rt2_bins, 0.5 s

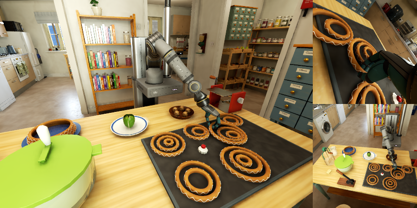R 573 102 36, 0 0 -100, 87 50 0, 9, tips 13 30 103, 18 51 105, 3 53 104. Base. Camera 1024 -396 433, -84 36 -41, 39 92 -1

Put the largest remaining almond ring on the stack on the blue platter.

0 157 145 129 128 128 128 255 128 128 128 128 128 128 128 128 128 128 128 128
